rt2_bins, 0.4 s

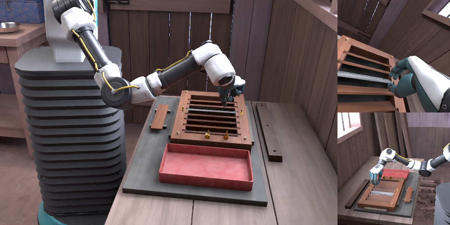R 549 -302 109, 11 23 -97, 55 80 25, 15, tips 15 32 124, 24 62 125, 7 62 125, -10 40 66, -21 39 60. Base. Camera 247 -1334 603, 9 88 -46, 100 -9 1

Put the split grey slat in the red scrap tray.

0 101 135 125 133 119 182 215 128 128 128 128 128 128 128 128 128 128 128 128 128 128 128 128 128 128
